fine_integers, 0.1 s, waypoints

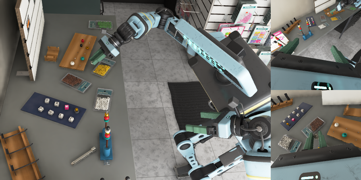R 623 -364 899, 78 18 -60, 21 -98 -1, 18. L 378 191 1072, 60 -62 -50, -79 -53 -30, 110. Base. Camera 830 684 1832, -27 -64 -72, -95 28 11
62335,-36408,89868,-27047,-2837,-13484,1763,37831,19072,107193,21322,-13783,14340,11000,0,0,0

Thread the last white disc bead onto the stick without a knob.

62098,-26824,93178,-26549,-4102,-13226,1177,37834,19077,107184,21312,-13779,14344,11000,17,-12,0
